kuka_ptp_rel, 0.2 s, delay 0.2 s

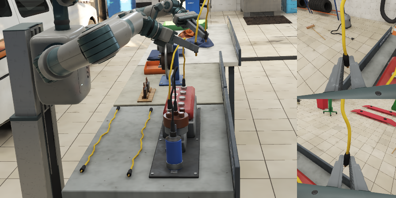R joints 117 51 -94 136 -122 60 72, 603 -109 421, 77 42 -48, 48 -88 0, 14. L joints 105 79 -89 111 -67 44 -17, 640 345 391, 62 -62 -48, -70 -71 0, 14. Torso joints 667. Base. Camera 657 -1825 766, -13 94 -30, 99 12 -6

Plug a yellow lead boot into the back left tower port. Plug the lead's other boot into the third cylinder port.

R: PTP_REL {A1 -0.26, A2 -0.03, A3 -0.11, A4 -0.33, A5 -0.17, A6 -0.26, A7 -0.26}
R: GRIP(0.5)
L: PTP_REL {A1 -0.15, A2 -0.32, A3 -0.10, A4 -0.40, A5 0.07, A6 -0.06, A7 -0.17}
L: GRIP(0.0)
SET_base({forward -54.6, left 0.1, turn_left -0.04})
